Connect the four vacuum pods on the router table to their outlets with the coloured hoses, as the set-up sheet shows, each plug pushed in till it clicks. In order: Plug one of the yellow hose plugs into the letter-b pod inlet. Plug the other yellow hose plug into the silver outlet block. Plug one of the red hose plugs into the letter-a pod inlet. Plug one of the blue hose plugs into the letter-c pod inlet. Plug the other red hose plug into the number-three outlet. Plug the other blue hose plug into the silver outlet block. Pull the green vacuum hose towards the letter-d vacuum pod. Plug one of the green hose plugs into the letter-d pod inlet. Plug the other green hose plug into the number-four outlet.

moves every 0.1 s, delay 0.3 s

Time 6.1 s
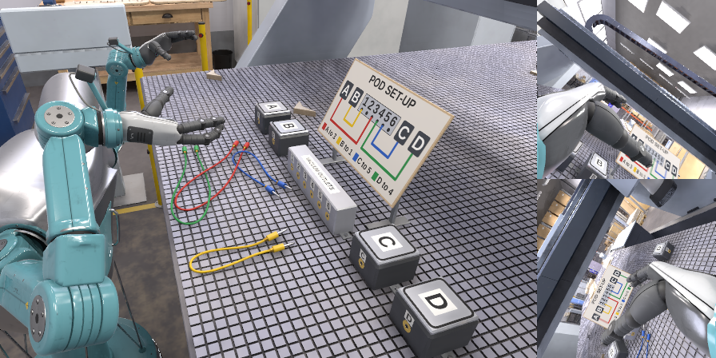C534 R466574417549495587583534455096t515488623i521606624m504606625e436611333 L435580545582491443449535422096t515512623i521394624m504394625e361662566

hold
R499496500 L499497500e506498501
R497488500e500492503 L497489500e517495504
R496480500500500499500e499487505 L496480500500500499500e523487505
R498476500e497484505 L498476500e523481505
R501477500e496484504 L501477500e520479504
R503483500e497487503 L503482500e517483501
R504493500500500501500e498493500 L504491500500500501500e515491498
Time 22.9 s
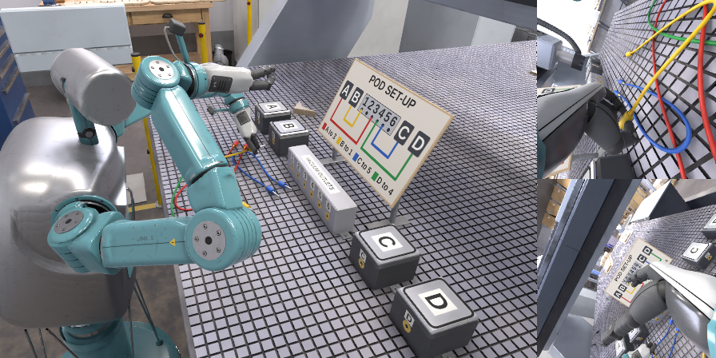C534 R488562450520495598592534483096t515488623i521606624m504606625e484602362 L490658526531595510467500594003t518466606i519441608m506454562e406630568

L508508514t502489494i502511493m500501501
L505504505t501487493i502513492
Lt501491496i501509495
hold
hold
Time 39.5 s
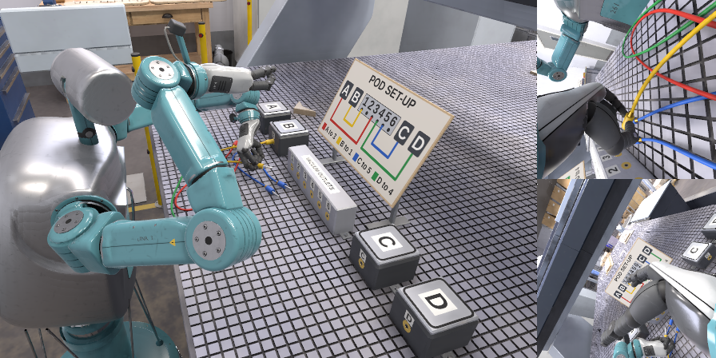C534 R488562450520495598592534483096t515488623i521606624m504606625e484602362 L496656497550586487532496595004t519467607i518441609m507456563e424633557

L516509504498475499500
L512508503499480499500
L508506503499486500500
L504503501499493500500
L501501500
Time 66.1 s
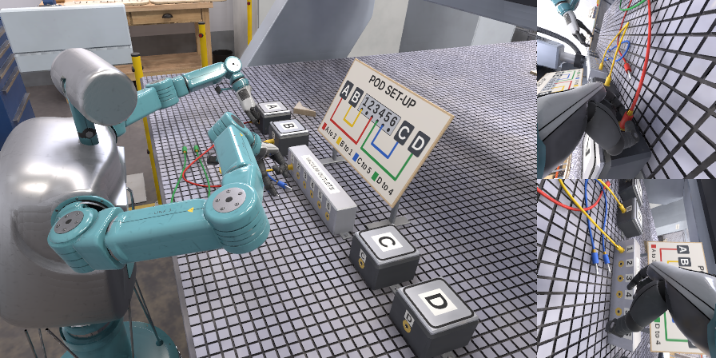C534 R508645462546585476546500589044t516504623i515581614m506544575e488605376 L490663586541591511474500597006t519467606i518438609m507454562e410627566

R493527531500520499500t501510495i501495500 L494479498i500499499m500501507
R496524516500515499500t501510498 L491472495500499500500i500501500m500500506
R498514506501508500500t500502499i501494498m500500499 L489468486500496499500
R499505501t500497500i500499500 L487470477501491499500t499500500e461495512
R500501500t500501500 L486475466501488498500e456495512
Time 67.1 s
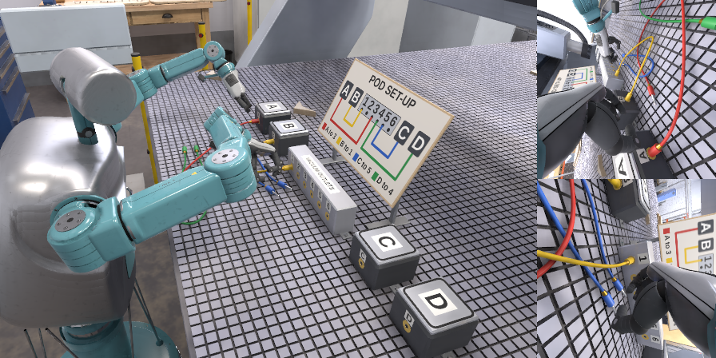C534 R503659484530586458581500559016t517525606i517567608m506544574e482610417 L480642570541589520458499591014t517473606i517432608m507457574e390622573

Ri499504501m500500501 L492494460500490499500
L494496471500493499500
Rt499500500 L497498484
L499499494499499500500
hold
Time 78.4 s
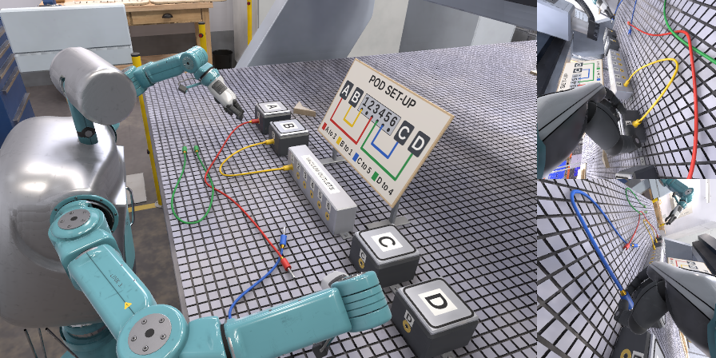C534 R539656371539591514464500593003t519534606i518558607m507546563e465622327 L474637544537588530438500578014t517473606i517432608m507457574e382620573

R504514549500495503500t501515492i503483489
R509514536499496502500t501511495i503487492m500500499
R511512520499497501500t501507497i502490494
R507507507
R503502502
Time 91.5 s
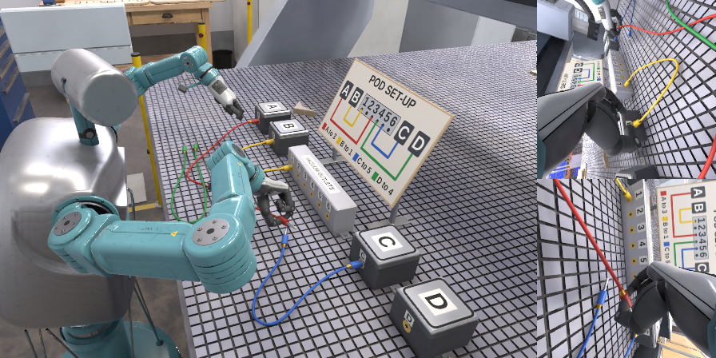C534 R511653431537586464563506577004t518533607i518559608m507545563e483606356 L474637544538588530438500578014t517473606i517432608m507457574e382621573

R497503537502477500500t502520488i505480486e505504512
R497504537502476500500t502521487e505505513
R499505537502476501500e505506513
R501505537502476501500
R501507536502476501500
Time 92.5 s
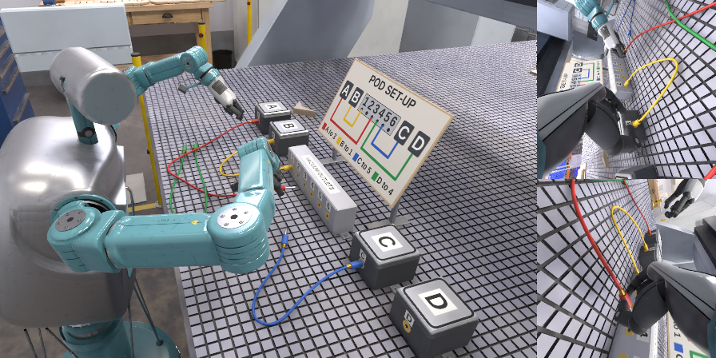C534 R511658471548588508482501598004t519533607i518558608m507545563e489612372 L475637544537588530438500578014t517473606i517432608m507457574e382620573

R504503502t500519488i504481487
Rt500517489i504483488m500500499
Rt500513492i503486491
Rt499509495i502489494
hold
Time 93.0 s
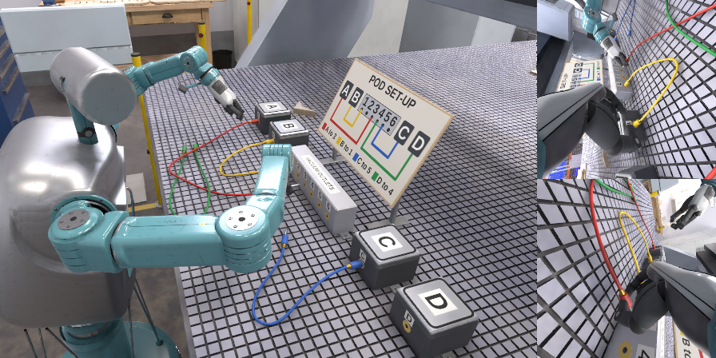C534 R515662478545588518463500593004t518533607i518558608m507545563e491618378 L475637544537588530438500578014t517473606i517432608m507457574e382620573

hold
hold
R504500500499499502500
R506501501498498504500
R506501502499499504500
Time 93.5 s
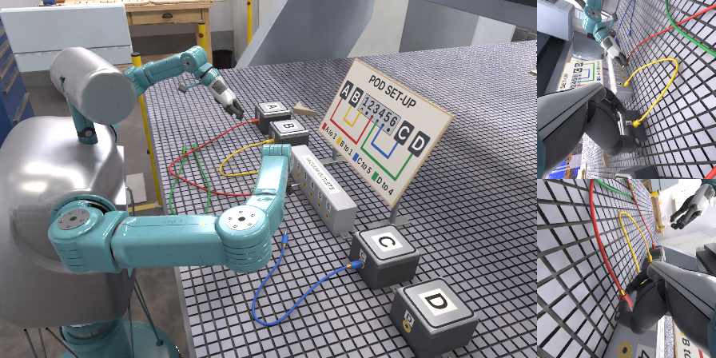C534 R515662478545588518463500593004t518533607i518558609m507545562e491618378 L474637544537588530438500578014t517473606i517432608m507457574e382620573

R506501502
R506500502
R505500502
R505499502
R505499501
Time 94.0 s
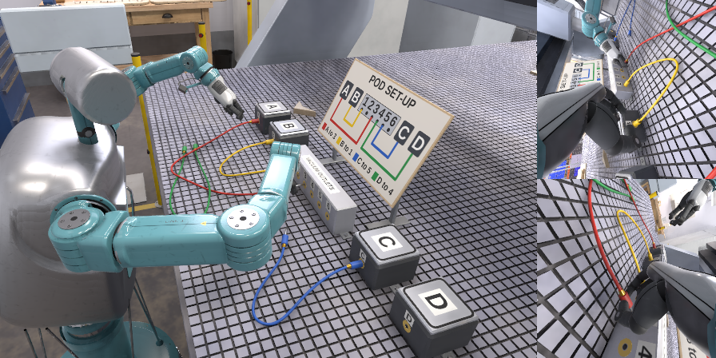C534 R518663479541590517462500593004t518533607i518558609m507545562e491619380 L474637544537588530438500578014t517473606i517432608m507457574e382620573

R504500501
R503500501
hold
hold
hold
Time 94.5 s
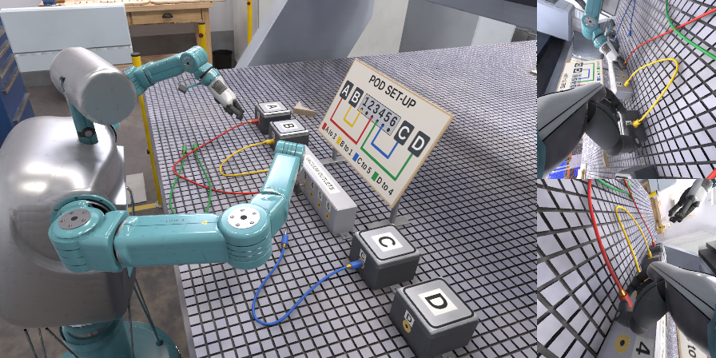C534 R520663479541590517462500593004t518533607i518558609m507545562e491620382 L474637544537588530438500578014t517473606i517432608m507457574e382620573

R502500501
R504500501
R504500501t500510494i503488493m500500501
R505500501t500512493i503486491
R505500502t500515492i502485490
R505499502t500517490i501483489
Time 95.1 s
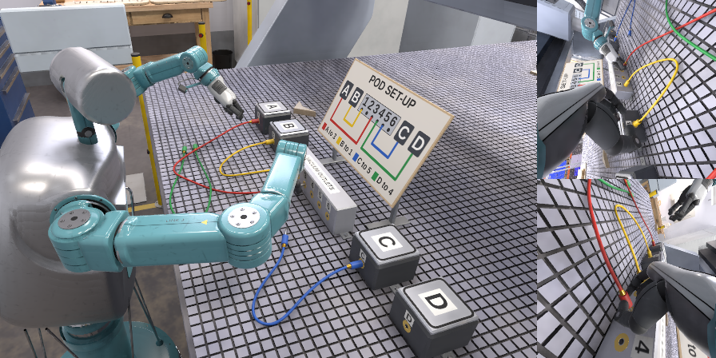C534 R521662480541590517462500593004t518533607i518558609m507545562e491620383 L474637544537588530438500578014t517473606i517432608m507457574e382620573

R505500502t500519489i503481487
R505500501t501521487i504480486
R506499501
R507499502
R507499502
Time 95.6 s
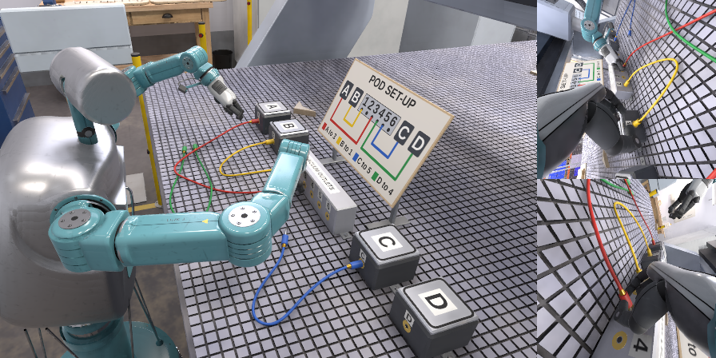C534 R523663480541590517462500592004t518533607i519558608m507545563e491621384 L474637544537588530438500578014t517473606i517432608m507457574e382620573

R508499501
R509499501
R510500502
R509500502
R508499502
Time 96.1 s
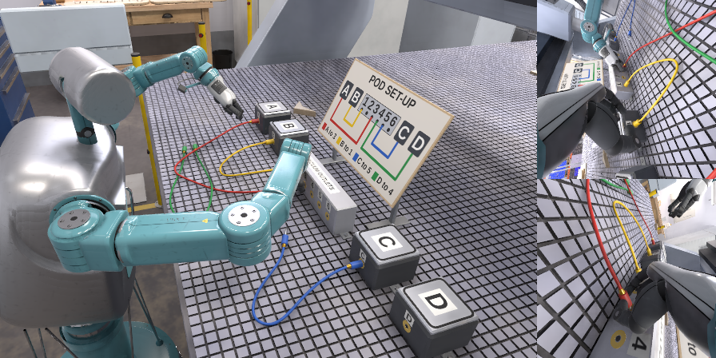C534 R524662481540590517462500592004t520533607i519558608m507545563e491621385 L474637544538588530438500578014t517473606i517432608m507457574e382620573

R508499502e500497504
R509499502
R509499502
R510499502
hold
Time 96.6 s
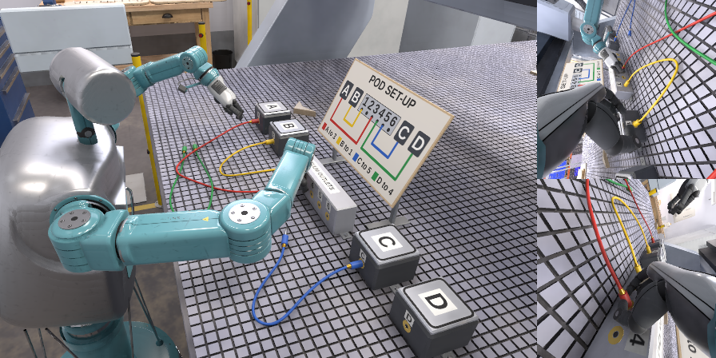C534 R526663482540590517462500592003t520533607i519558608m507545563e491621387 L474637544538588530438500578014t517473606i517432608m507457574e382620573

hold
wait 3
R506499500
R503499499
R500499498
R498499498
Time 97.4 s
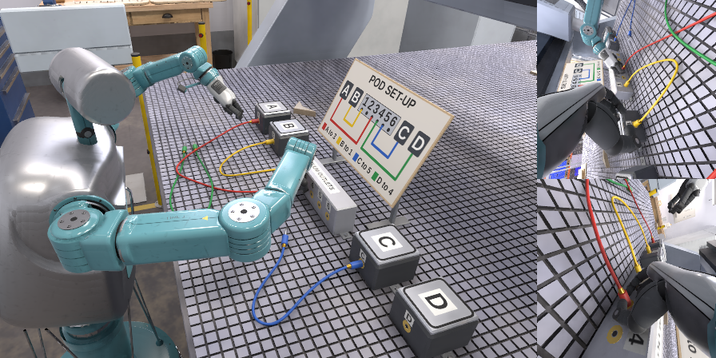C534 R526663482540590517461500592004t521533606i519558608m507545563e491621387 L474637544538588530438500578014t517473606i517432608m507457574e382620573

R497500498
hold
Rt501520487
hold
hold
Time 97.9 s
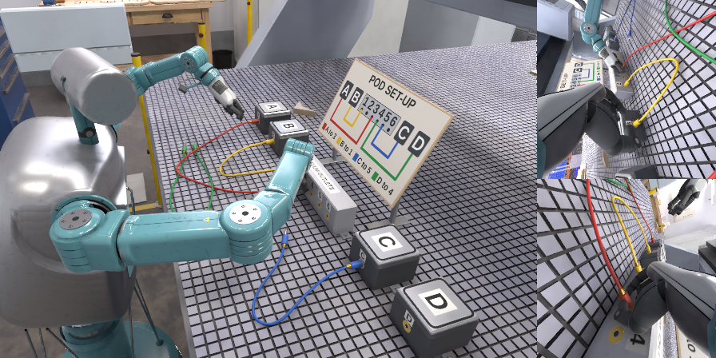C534 R526663481541590517462500593003t519533607i519558609m507545563e491621386 L475637544537588530438500578014t517473606i517432608m507457574e382620573

Rt501511494i502489493
R498498499t500500501i500499500
Rt500499500i500501500
R499498500t500498500i500502500
Rt500498499i500502499
R500497500t500497499i500502499
R498493499t499493501i499508499m500499504
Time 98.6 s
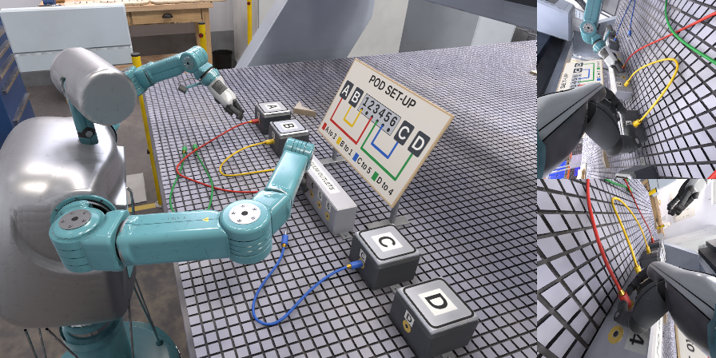C534 R525662481541590517462500593006t519532607i518560610m507545563e491621385 L474637544537588530438500578014t517473606i517432608m507457574e382620573

R497488498t499496500i499506499m500498507
R494480498m500498508
R491473495500498500500m499500506
R488471485500490499500m499500504e499489486
R488475473501482498500e499495477
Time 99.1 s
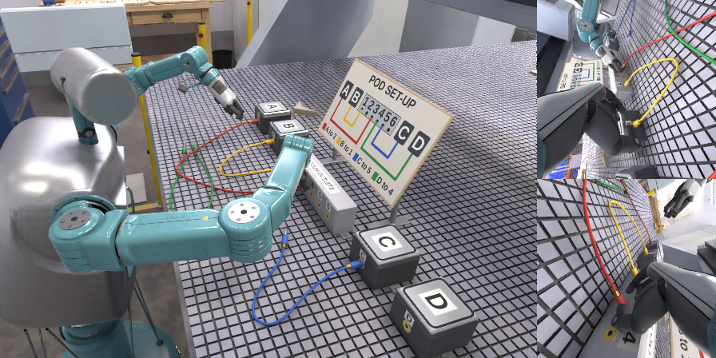C534 R524658481541590517462500593014t518526607i518567608m507544568e491619385 L474637544537588530438500578014t517473606i517432608m507457574e382620573

R489483461501476499500e498505468
R490491452501473499500m500500501e498511467
R492499448501472499500e496514466
R493503448502471499500
R493508448502471499500
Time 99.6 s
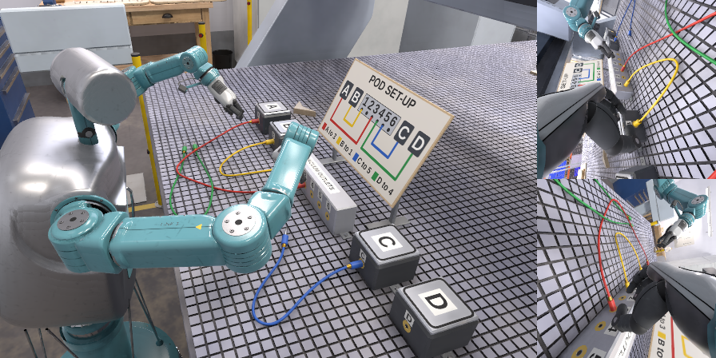C534 R518646468537588529439500579014t518526607i517568608m506543573e490616376 L474637544537588530438500578014t517473606i517432608m507457574e382621573

R494512449501472499500
R495518451501472499500
R496523455501473500500e495511487
R497526467501477500500
R498523481501483500500
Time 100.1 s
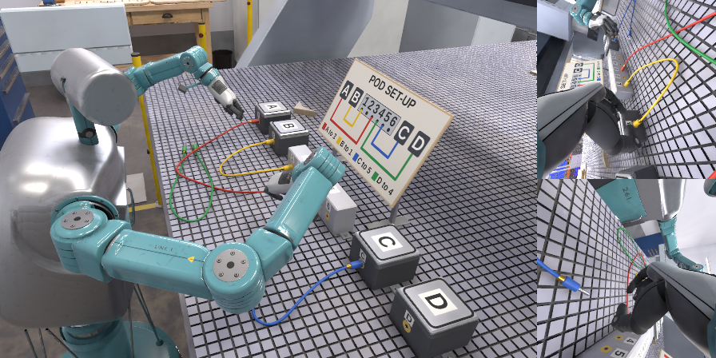C534 R514649442520586547408500540014t518526607i517568608m506543574e488624360 L474637544538588530438500578014t517473606i517432608m507457574e382621573

R499516493500491501500
hold
hold
hold
hold
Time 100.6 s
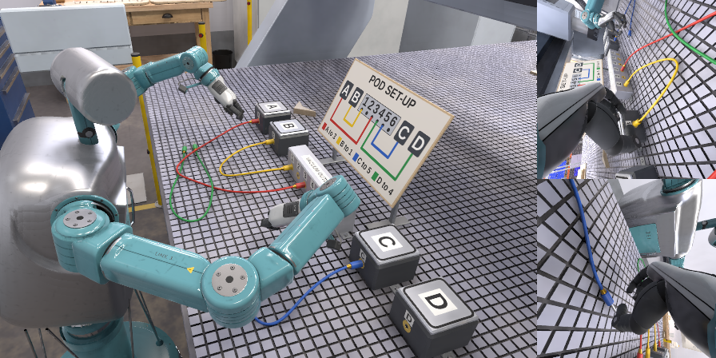C534 R512659431505585553401499510014t518526607i517568608m506543574e486629357 L475637544537588530438500578014t517473606i517432608m507457574e382620573

R500507500
R500513499500501499500
R500516499499502499500
R500515499
R499514500500501500500
R500513500
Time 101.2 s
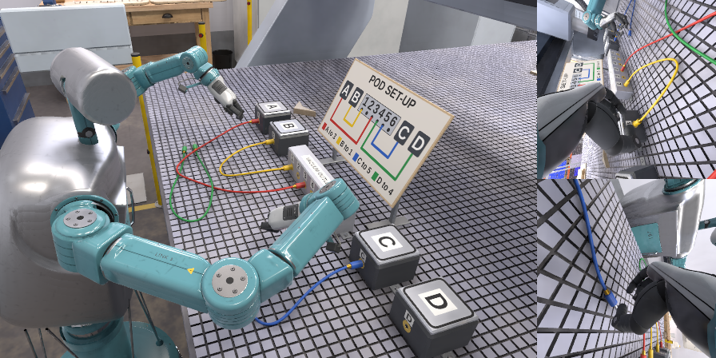C534 R512661430506585552401500511014t518526607i517568608m506543574e486630357 L474637544537588530438500578014t517473606i517432608m507457574e382620573

R500510500
R500507500
hold
R500501500
hold
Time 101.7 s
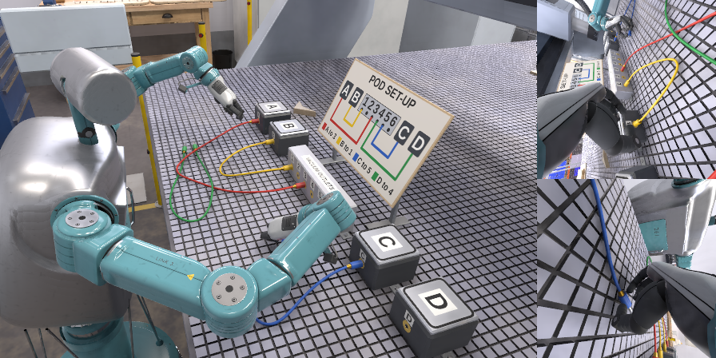C534 R512668430507585552401500513014t518526607i517568608m506543574e486634356 L474637544537588530438500578014t517473606i517432608m507457574e382620573

hold
R500501500t500505500i500495500
hold
Ri501495500
R500500500t500502500i501495500
Ri501495500
Rt500502500i500495500
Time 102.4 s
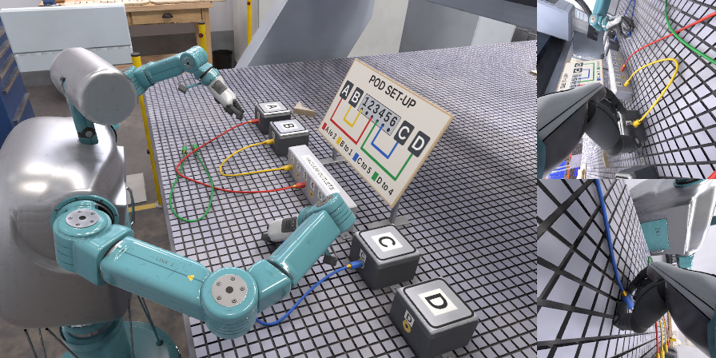C534 R512669430507585552401500513009t518530607i518564608m506543574e486634356 L474637544537588530438500578014t517473606i517432608m507457574e382620573

Rt500499500i500499500
R500499500t500507496i501493496m500500499
R500494500t502515491i503486491m500500497
R500487500t502517491i503485490e501491500
R500480500t501511494i502488493m500500497
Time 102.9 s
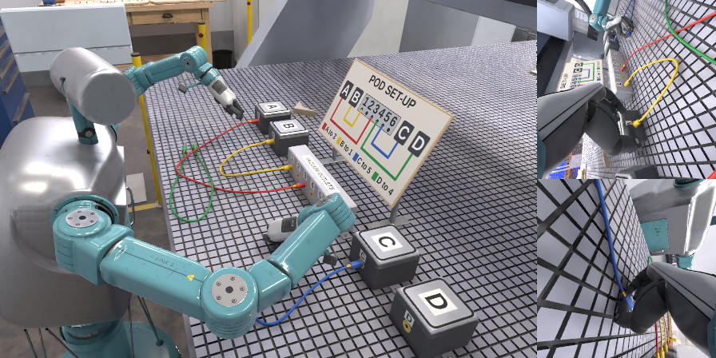C534 R512669430507585552401500513005t518531607i518559608m506543574e486634356 L474637544537588530438500578014t517473606i517432608m507457574e382620573

R500475500t501506498i502492496m500500497
R500475500t500505498m500500497
R500480500m500500497
R500489501t500506497m500500497
R500496500
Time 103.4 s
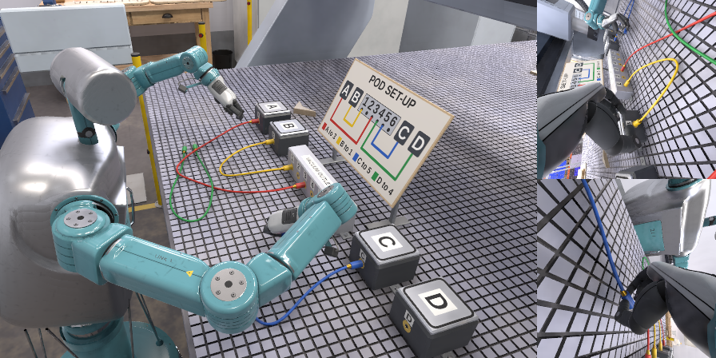C534 R512662430507585552401500513002t518534605i518559607m506543570e486630356 L474637544537588530438500578014t517473606i517432608m507457574e382620573

Rm501500497
hold
hold
R502498506499506501500m500501499
R503497512498513501500
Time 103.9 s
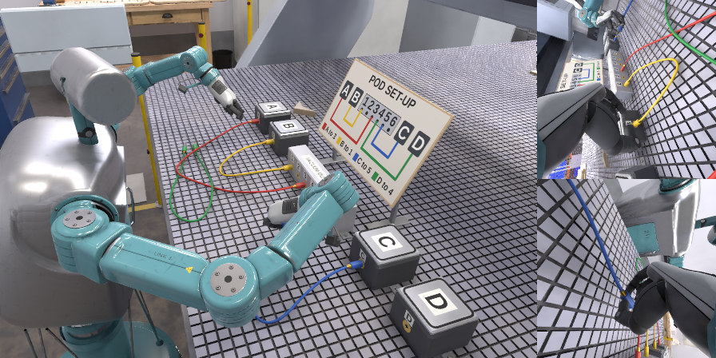C534 R512656430507585552401500513002t518534606i519559607m506543565e486628357 L474637544537588530438500578014t517473606i517432608m507457574e382620573

R503497517497520501500
R504498520497524501500e498494494
R504499523497525501500t501507496i501491494m500501499
R504501523496526502500t501509495i501489493
R504503523497526502500t502511494i502487492
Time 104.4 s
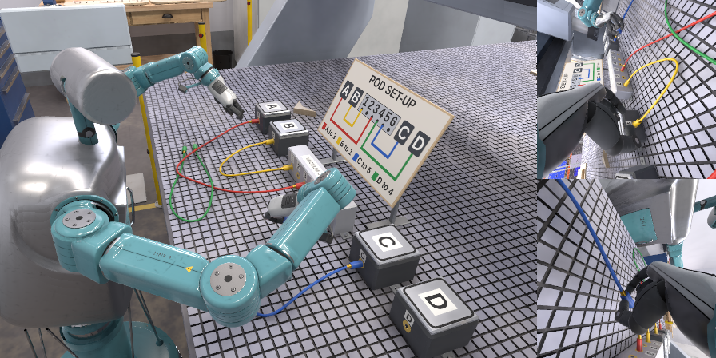C534 R513655434514587547404500529003t518534606i519559607m507544563e486628357 L474637544537588530438500578014t517473606i517432608m507457574e382620573

R505506522497526502500t502513493i503486491
R507508521498526503500t502515492i504484490
R509509520498525503500t502517490i504482488e502493506
R511510518498525503500
R511511515498525503500t502519490i505480488
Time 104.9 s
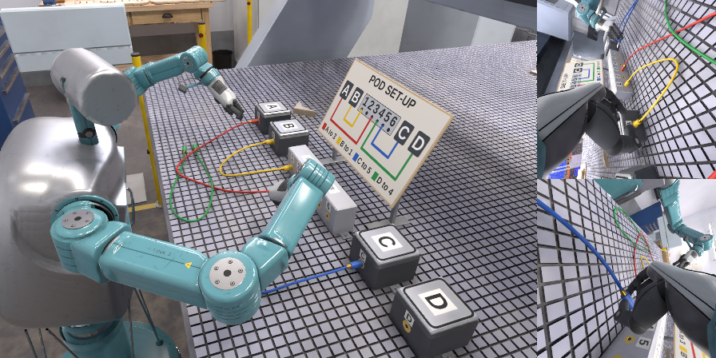C534 R516657445530590531428500569003t518534605i518558607m507545562e486625357 L474637544537588530438500578014t517473606i517432608m507457574e382621573

R510510510499520502500i504480487
R508507505500513501500
R504503502500507501500t502518491i504481488
Rt501514493i503484490m500500499
Rt501510496i502488493
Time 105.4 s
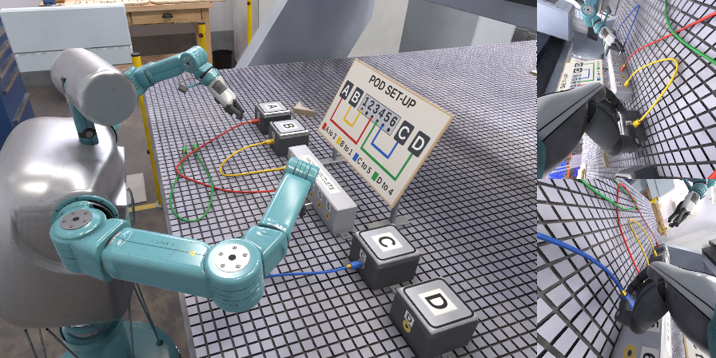C534 R522662453534593513463500593002t518534605i518558608m507545562e488623361 L474637544537588530438500578014t517473606i517432608m507457574e382621573

Rt501508497i502490495
Ri502490494
Rt501509496m500500501
hold
hold
